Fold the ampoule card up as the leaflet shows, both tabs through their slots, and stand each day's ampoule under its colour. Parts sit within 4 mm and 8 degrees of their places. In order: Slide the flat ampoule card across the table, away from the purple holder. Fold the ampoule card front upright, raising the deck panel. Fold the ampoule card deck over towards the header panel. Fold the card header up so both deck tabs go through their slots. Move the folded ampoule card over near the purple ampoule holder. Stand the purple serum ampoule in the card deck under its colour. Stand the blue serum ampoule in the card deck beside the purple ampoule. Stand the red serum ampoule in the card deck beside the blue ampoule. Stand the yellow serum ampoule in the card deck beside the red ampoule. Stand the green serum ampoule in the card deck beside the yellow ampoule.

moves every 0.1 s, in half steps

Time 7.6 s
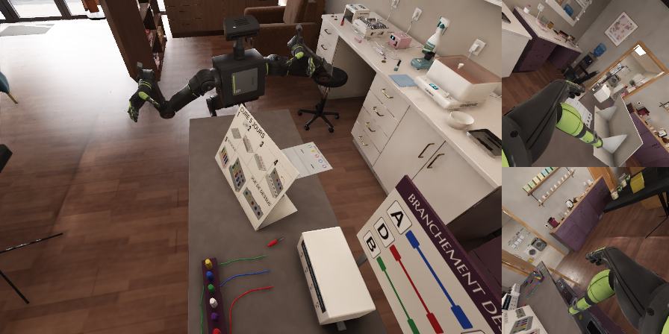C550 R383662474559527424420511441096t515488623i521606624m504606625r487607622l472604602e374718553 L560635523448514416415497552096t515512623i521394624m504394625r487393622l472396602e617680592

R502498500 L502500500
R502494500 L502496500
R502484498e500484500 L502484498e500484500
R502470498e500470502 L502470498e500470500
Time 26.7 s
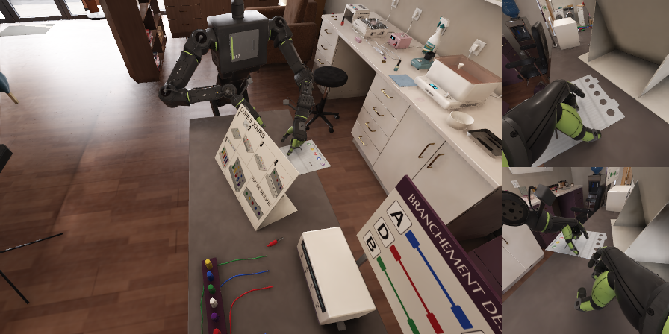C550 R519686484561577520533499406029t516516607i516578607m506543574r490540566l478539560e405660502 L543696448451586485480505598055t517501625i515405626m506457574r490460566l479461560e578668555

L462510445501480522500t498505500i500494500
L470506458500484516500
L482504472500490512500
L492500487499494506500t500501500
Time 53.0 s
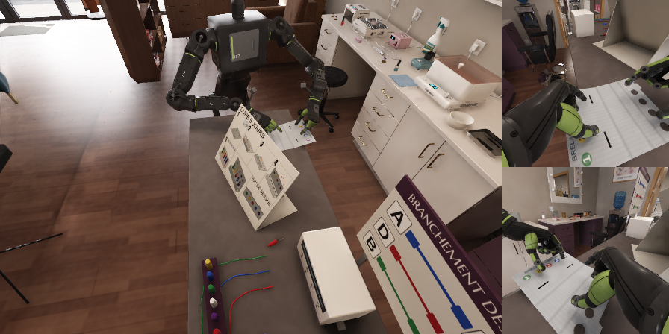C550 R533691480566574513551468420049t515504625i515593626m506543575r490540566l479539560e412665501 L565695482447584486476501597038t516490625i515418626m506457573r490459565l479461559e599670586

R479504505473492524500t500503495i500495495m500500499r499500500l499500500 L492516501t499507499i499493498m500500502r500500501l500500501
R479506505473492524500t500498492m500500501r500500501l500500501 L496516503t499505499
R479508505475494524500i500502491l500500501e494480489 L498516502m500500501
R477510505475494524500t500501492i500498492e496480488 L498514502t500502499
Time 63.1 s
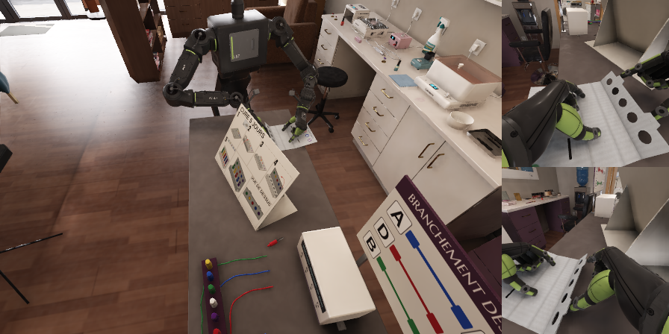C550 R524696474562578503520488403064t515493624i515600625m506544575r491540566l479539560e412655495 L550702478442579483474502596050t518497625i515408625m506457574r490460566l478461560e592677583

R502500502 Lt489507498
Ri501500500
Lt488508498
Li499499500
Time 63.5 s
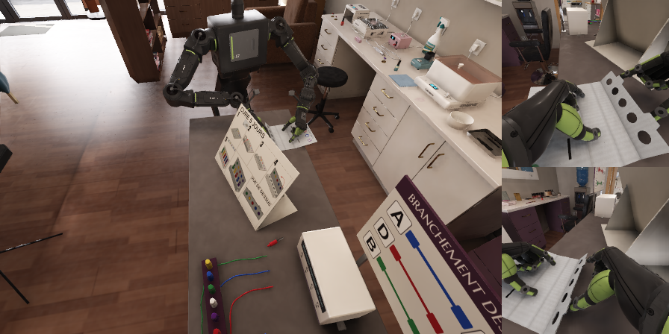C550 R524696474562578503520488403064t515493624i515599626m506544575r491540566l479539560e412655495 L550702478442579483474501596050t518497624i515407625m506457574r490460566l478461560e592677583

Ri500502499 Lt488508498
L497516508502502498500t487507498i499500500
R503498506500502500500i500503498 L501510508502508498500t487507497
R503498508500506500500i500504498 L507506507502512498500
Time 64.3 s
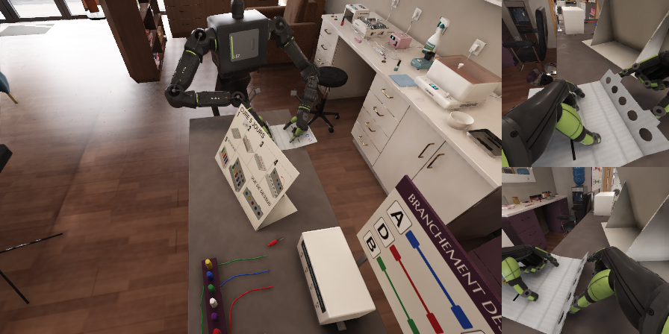C550 R527695476567574505517491402068t514490624i515603624m506544575r491540566l479539560e414657496 L551702478441579486479501598059t515505623i516407625m506457574r490460566l478461560e593676582

R527490494518488471500i500505498 Lt490494500
R532490495520492469500i501504499 Lt490492499i499503500
R536492501515496467500t502498499i501503499 Lt490491499
R541494506511498468500t502499500 L497528505t490490500i498504500
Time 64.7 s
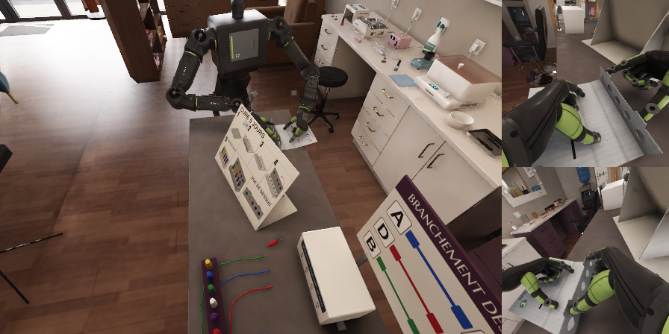C550 R535692476582555518522500402073t514488623i515608623m506544575r491540566l479539560e414661498 L551702478441579487479500598058t515504623i516405625m506457574r490460566l478461560e593676582

R541500506510500468500i501500500 Lt490489500
R540504508508500469500t503500500i500499500e524556529 L497528505500500498500t490488500i498506501
R536510509506500471500i499498501 L497526505498500500500t490487500
R533514507504502473500t503501501i499498501 L499526504499500504500t490486500i498507501
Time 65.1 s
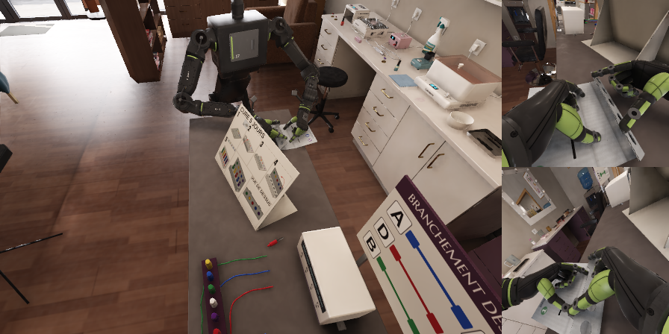C550 R543692478592533522523501403075t516486622i515608623m506544575r491540566l479539560e419672504 L551702478439578487479501598057t515504624i516406625m506457574r490460566l478461560e593676582

R525516504505502477500t503502501 L498524502499500506500
R519518503503502481500t500501501i500498501 L498524502499500504500t490486499i498507500
R517514504504500483500t498500500 L496522503499500504500t490485499
R515510504504500487500t497500500m500500499 L499518504499500504500t489488500i498504500l501500500
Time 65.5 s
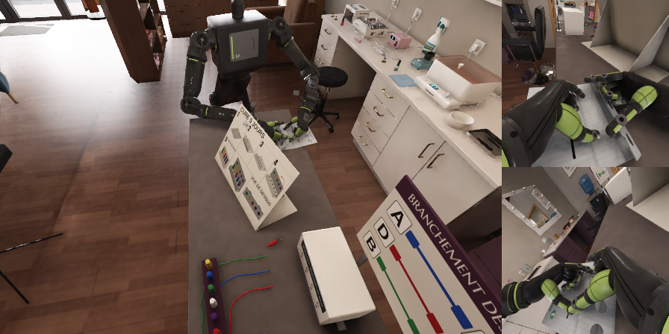C550 R548694479596519522522500402071t517488623i515606624m506544575r491540566l479539559e424683514 L551702478435575486479501598052t515499624i515408625m506457574r490460566l478461560e593677583

L509506505500500500500t489490500
Rr499500500l499500500 L519492505501500496500t489493500i498500501
L533482507500500488500t490496500i499498501
L542474508500500484500t494500500i501495500
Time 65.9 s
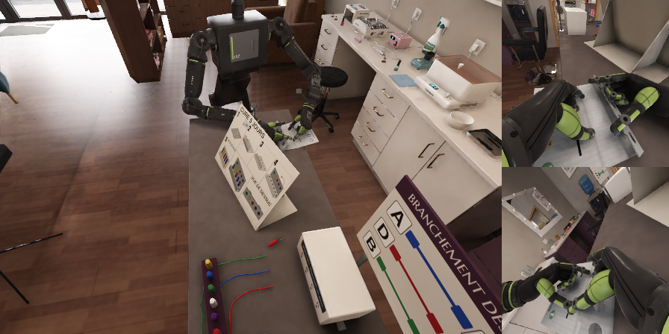C550 R549694479596518522522501402071t516488623i516605624m506544574r490540566l479539559e425685515 L557700480439578487479500598047t506493624i513407626m506457574r490460566l479461560e595675584

Rr500501500 L548470509500500488500t497506500i502492499
Rt498499500 L554468510501500494500t507511500i502493499
L564470511t510513500i501493499
L574474511498500502500t509511499
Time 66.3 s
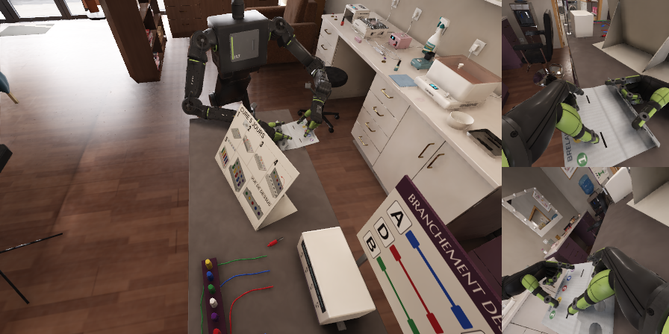C550 R549694479596517522522501402072t516488623i516606624m506544574r490541566l478539559e425685515 L571694482442581487479501598065t512507624i515397625m506457574r490460566l479461560e600670587

Ri499500500 L574482511499500506500t504508499i500496499
Rt498500500l501500501 L568494512499500508500
L558508512497500508500
L546522511497500508500
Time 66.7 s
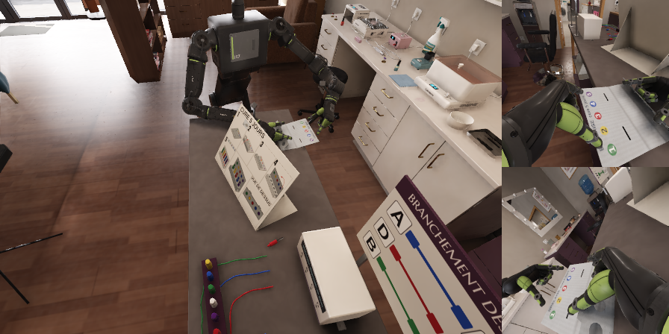C550 R549694479596517522522501402072t516488623i515606624m506544574r490541566l479539560e425685516 L585694484437577486479501598072t515512623i515395624m506457574r490460566l479461560e603667590

L529526508499500506500e499502504
Ri499500500 L513524504501500504500
Rr500499500 L504512501
Rt498499500
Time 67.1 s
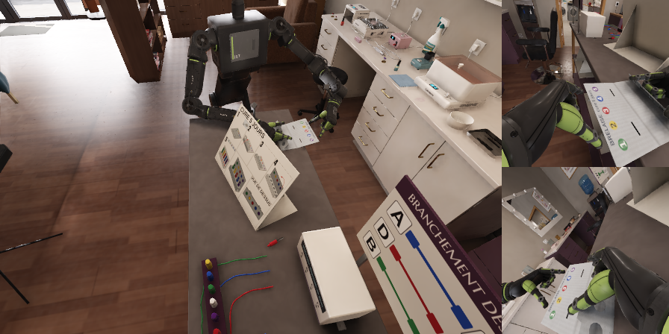C550 R549694479596517522522501402072t515488623i515606624m506544574r490540566l479539560e425685516 L588698485435575486479501598072t515512623i515395624m506457574r490460566l479461560e603668591

Rl500500499
L496498501
Rt498500500
hold
Ri499500500r501500499 L496494501500500498500t500496501i500501500
L484478498501500494500t500497501i500502501
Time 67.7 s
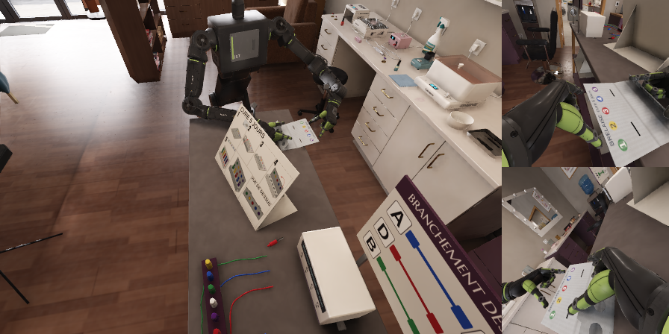C550 R549694479596517522522501402072t515488623i515606624m506544574r490540566l479539559e425685516 L588698485436575486479501598070t515511623i515395624m506457574r490460566l479461560e603668591

L469462496502500488500t500496501i500504501
L452466493502500486500
Rr500501500 L438480491503500490500t500495501i500505501
R498502502r499501500 L428494490501500492500t500492502i500510502m500500499r500500499l500500499
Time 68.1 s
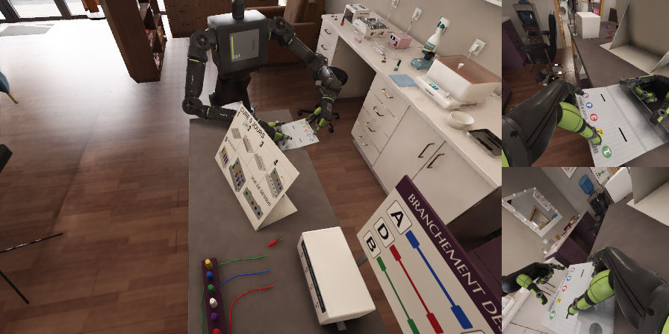C550 R549694479596517522522501402072t515488623i515606624m506544574r491540566l479539559e425685516 L579692483442581487479500598064t514507624i515400625m506457574r490460566l479461560e604666589

Rl500500501 L426500491501500492500t501497500i500505500m500500501r500501500l499500500
L428506490501500494500m500500501l499500500
L436512491501500496500t500497498i500501499l500500501
L455522496t500494501i501509501m500500499r500499499l501500499
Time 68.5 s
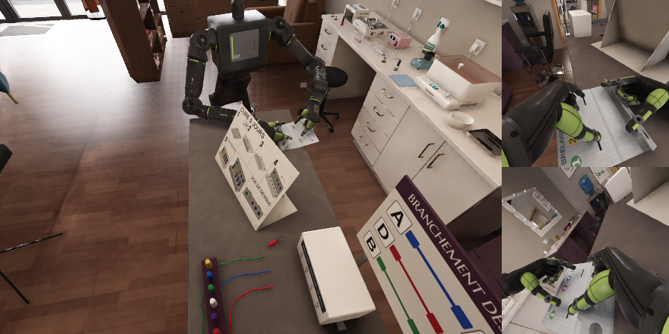C550 R549694479596517522522501402072t515488623i515606624m506544574r490541566l479539560e425685516 L564694481446584488479500598055t515502624i515406625m506457575r490460566l478461560e600669584

L478528499500502498500t500497500i500504499r500499500l501500500
L492528501t500496499i500501499
Rr500499501 L496526501t500487500i500510500m500500499r500500499l500500499
L498520502t500499499i500500499m500500501r500500501l500500501
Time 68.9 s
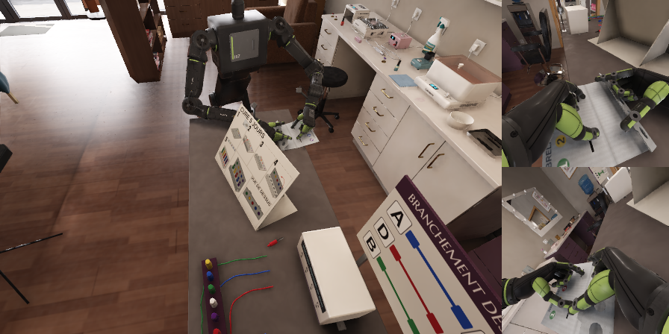C550 R549694479596517522522501402072t515488623i515606624m506544574r490540566l479539560e425685516 L561701480447584488479501598043t515493625i515413625m506457574r490460566l479461559e598672584

L498514502t498502499m500500501l500500501
Rt497499500 L500514502t498505499r500500501
R496500501 L498516502t497505499
R484496498499500506500 L499516504t497505499i500499500l500500499
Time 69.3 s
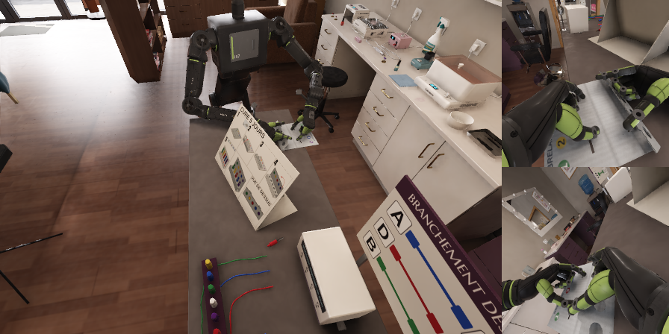C550 R549694479596517522522501402072t515488623i515606624m506544574r490540567l479539560e425685516 L561702480447584488479501598044t518494624i515412624m506457574r490460567l479461560e597672584

R469490494496500513500r500500499l500500499 Lt496505499
R458488490495500521500 Lt494505499
R454492489494500529500i499500500
R452496487493500535500e459416439 Lt494505499i498498500
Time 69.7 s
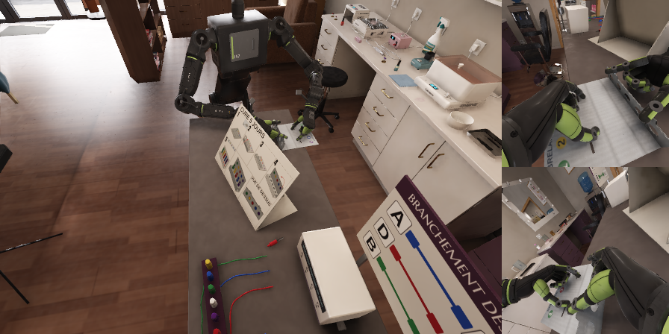C550 R542692478593531521522500402072t517487623i516606624m506544574r490540566l479539559e418675507 L561702480447584487479502598045t517495623i516412624m506457574r490460566l479461559e597672584

R452502489493500537500e466416446
R454510489493500537500e476426459 Lt494505500i499497500
R458514492493498537500t496501500 Lt494505500i499497500
R467518495493498537500t498501500
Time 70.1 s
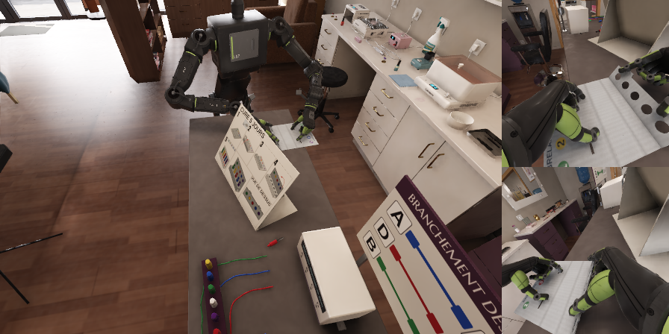C550 R532695475581556519522501403073t513487623i515606624m506544574r490540566l479539559e412659498 L561702480447584487479502598046t517496623i515412624m506457574r490460566l479461559e597672584

R475522498493500535500t499501500 Lt493504500i499496500
R488522498494500525500t500501500i501500500
R496522501496500515500t499500500 Lt493503499
R502516502t499500500 Lt493503499
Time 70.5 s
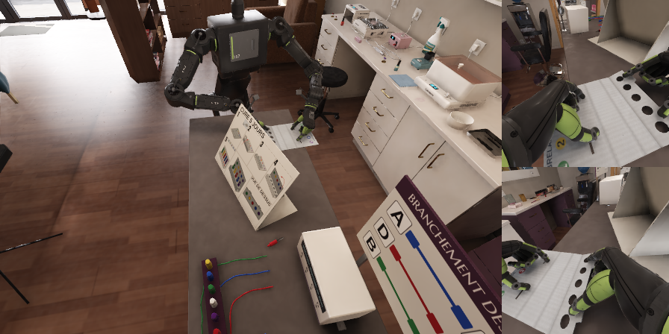C550 R528701474568571516522501402072t514487623i515605624m506544574r490540566l479539559e414655495 L561702480447584488479501598046t516495623i515411624m506457574r490460566l479461559e597672584

R507510503
R504506501t500501500 Lt494502500
Lt494501500
hold
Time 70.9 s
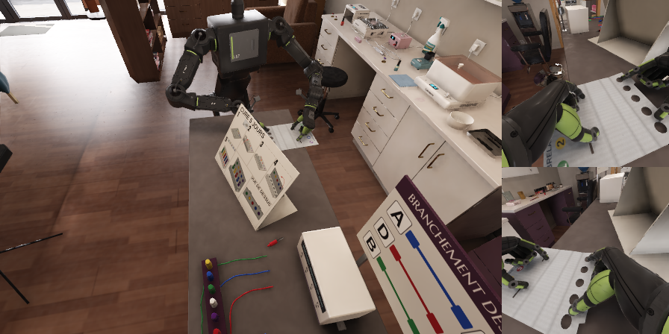C550 R529703475568572516522501402072t514487622i515606624m506544574r490540566l479539559e415656495 L561702480447584487479501598046t516495623i515410624m506457574r490460566l479461559e597672584

Lt495500499
Rt500501501 Li500498500
hold
Lt496499500
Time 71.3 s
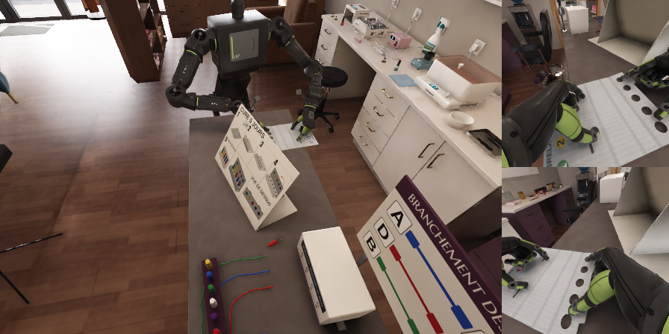C550 R529703475568572516522501402072t515487623i515606624m506544574r490540566l479539559e415656495 L561702480447584487479502598047t517495622i515410624m506457574r490460566l479461559e597673584

Rt500502500 L499514504t495498500
Lt495497500
Li499499500
hold
Lt495497500
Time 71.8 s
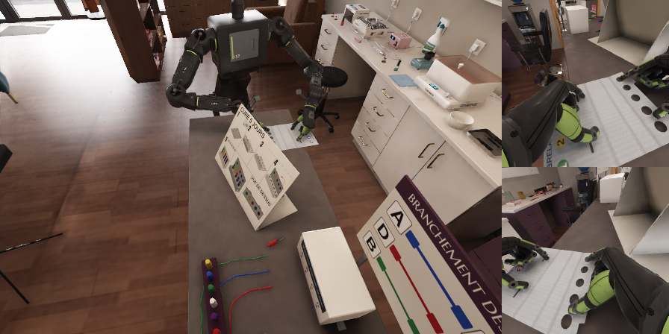C550 R529703475568572516522501402071t515489623i515606624m506544574r490540566l479539559e415656495 L561702480447584487479502598046t517494622i515409624m506457574r490460566l479461559e597672584

Li499500500
hold
hold
Rt500502500 Li499501500
hold
Rt499503500
Li499502500
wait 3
Li499503500
Lt496498500
hold
hold
Lt495498500i499503500
hold
Rt498501500 Lt495499500i499504500
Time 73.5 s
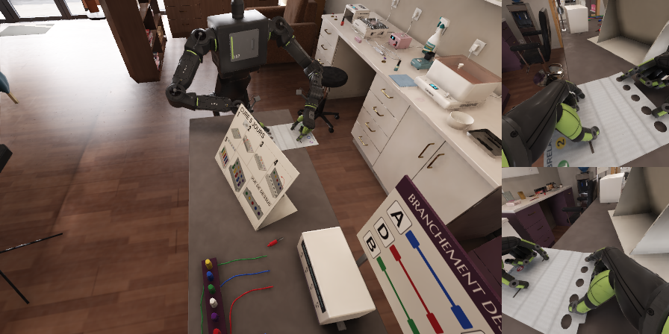C550 R529703475568572516522501402068t516491623i515606624m506544574r490540566l479539559e415656495 L561702480447584488480501598046t517494623i515410624m506457574r490460566l479461559e597672584

Li500504500
Lt495499500
hold
Lt495500500
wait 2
Lt495500500
Li499502501
Lt494501500
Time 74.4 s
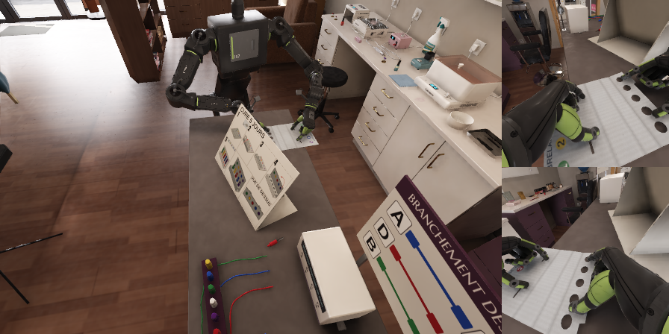C550 R529703475568572516522501402068t516491623i515606624m506544574r490540566l479539559e415656495 L561702480447584488479501598045t517495623i515411624m506457574r490460566l479461559e597672584

Lt495501500
hold
Lt495502500
hold
Li500501500
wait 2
Lt494502500i499500500
hold
Lt494503500
hold
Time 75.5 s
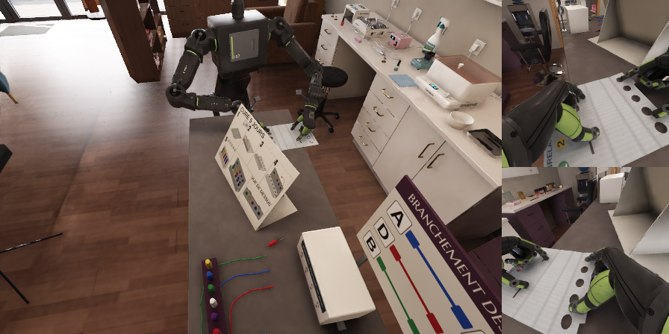C550 R529703475568572516522501402068t516491623i515606624m506544574r490540566l479539559e415656495 L561702480447584488479501598045t517495624i515412624m506457574r490460566l479461559e597672584

Li500499500
Lt494504500
Li500499499
hold
R496492503t498503501i499498501
R488478504i500498501 Lt494505499i500499500
R478466503500498500500t499506502i500496501e479472495
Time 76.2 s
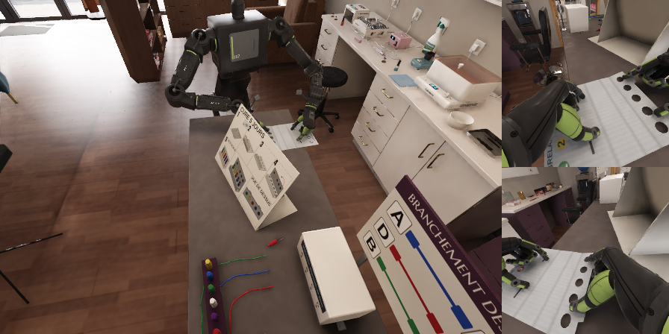C550 R528701475568572516522501402065t514494623i515604624m506544574r490540566l479539559e414655495 L561702479446584488479500598046t517495624i515411623m506457574r490460566l479461559e597672584

R470464500t500500501e471464496
R465474499t501500501i500497501 Lt494505500
R465490497 Lt494506500
R473508496
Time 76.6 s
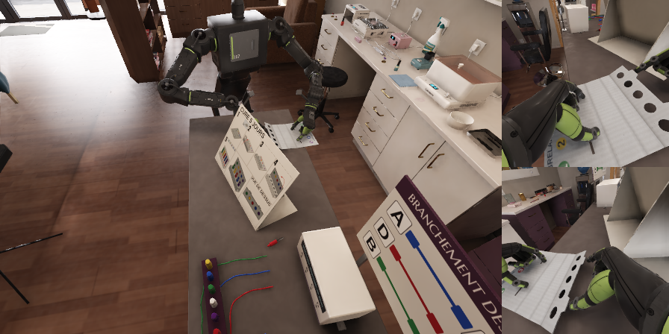C550 R521696474567572516523501403063t515494625i515601625m506544574r490540566l479539559e407649495 L561702479447584488479501598046t517495624i515411624m506457574r490460566l479461559e597672584

R486522498500500500500 Lt495506499i499499501
R498528500i500499500
R509522505
R513512504 Lt494505499
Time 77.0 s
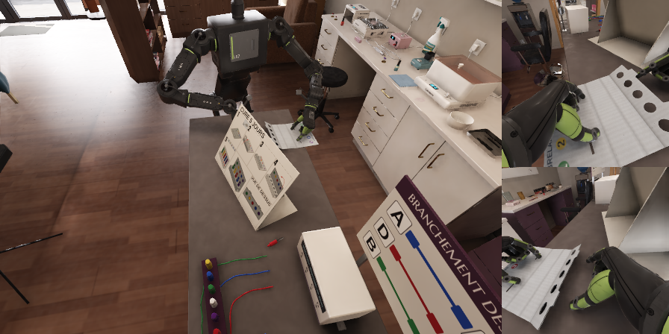C550 R520701474568572516523501403061t515495625i515599626m506544574r490540566l479539559e406652497 L561702480447584487479501598048t517496623i515411625m506457574r490460566l479461559e597672584

R508506503
Lt495504500
Lt495503500
Lt494502500
Li500499499
hold
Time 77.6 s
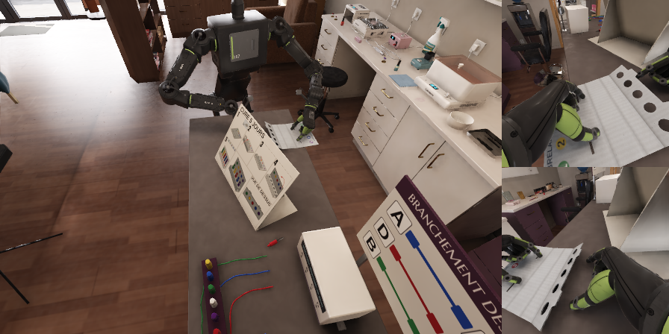C550 R521702474568572516523501403062t515495625i515599626m506544574r490540566l479539559e408653497 L561702480447584488479501598047t517496624i515410624m506457574r490460566l479461559e597672584

L497510507t495506501i500496501
L499498508500500502500
L495488509499498504500t495506500i500497501
L484482504497498508500t497505499
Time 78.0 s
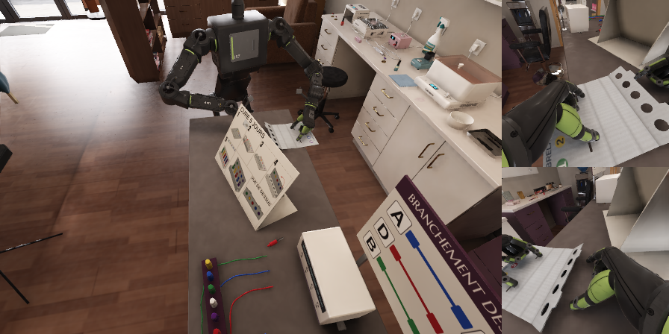C550 R521702474567572516523501403062t515495625i515599626m506544574r490540566l479539559e407653497 L560701480445582488479500598055t512501625i515406625m506457574r490460566l479461559e597672585

R500498502 L473484498496500513500t502491501i501512501m500500499r500500498l500500499
R504500501500500498500 L465496497496500513500t503476501i501526500m500500497r500500497l501500497
R510504503501500496500 L471510496497500510500t502499500i500499500m500499500r499500500l500500501
R513506504501500496500 L484520498t501507499m500500501r500500501
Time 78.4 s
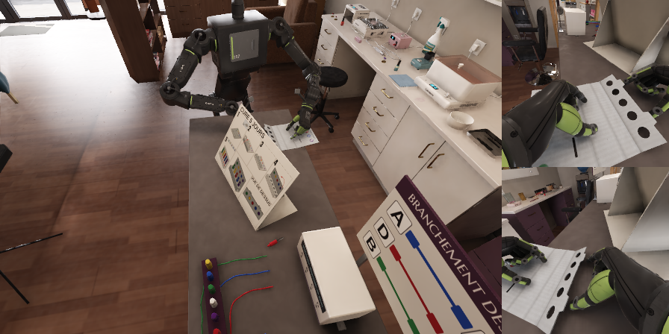C550 R523703474569571517523501403062t515495625i515599626m506544574r490540566l479539559e408654497 L554701479438577486479501598040t515491626i515417626m506456573r490460565l479461559e595675584

R513504504499500496500 L494524503l500500502
R513502504 L501522504
R511502504 L499526504t498503499i499496499
R506500501 L499526504t496503499
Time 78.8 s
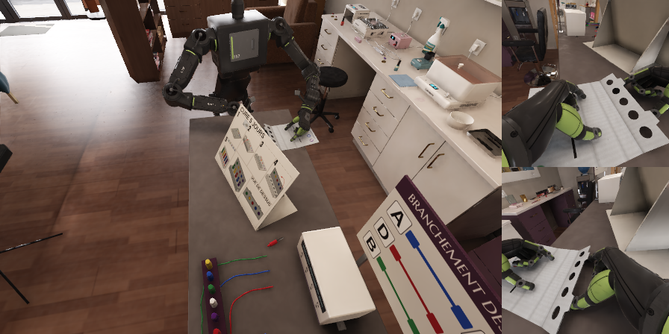C550 R525703475570570517523500403062t515495625i515599626m506544574r490540566l479539559e410656497 L554702479437576485479502598049t519498625i517411626m506456574r490460566l479461560e594676584

Lt494502499i497495499
Li497495499
Lt492502500i496494499
hold
Lt491502500i496493499
Lt490502499i496492499
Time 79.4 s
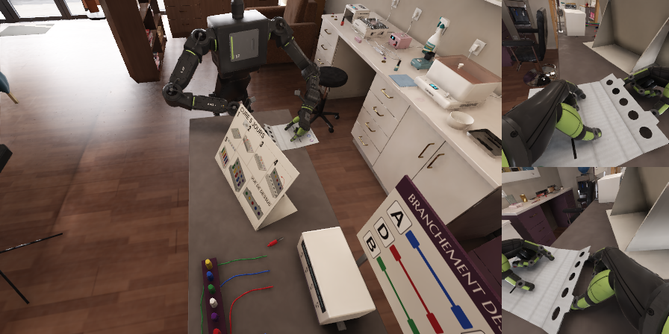C550 R525703475570570517523500403062t515495625i515599626m506544574r490540566l479539559e411656497 L554702479437576485479502598050t518498625i516410626m506456574r490460566l479461560e594676584

Lt490502499
Lt489502499i495492499
R500500498 Li496493498
Lt489502499i496495498
Lt488501499i496495498
hold
